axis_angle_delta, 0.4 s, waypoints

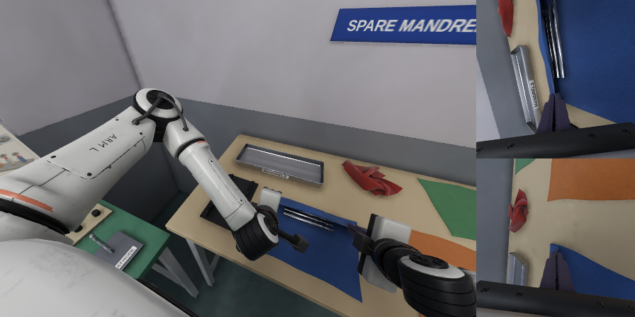R 486 -173 880, 71 2 -71, -71 -2 -71, 2. L 478 68 879, 78 3 -63, -63 -2 -78, 2. Base. Head 25 40. Camera 147 36 1330, 70 32 -64, 42 -91 0

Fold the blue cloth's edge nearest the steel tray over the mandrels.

right position: -0.2 0.0 -0.2; rotation: 0.38 -0.61 -0.70 0.1; gripper: 0.4
left position: -0.2 0.0 -0.3; rotation: 0.10 -0.77 0.63 0.1; gripper: 0.4
base: 0.0 0.0 0.0
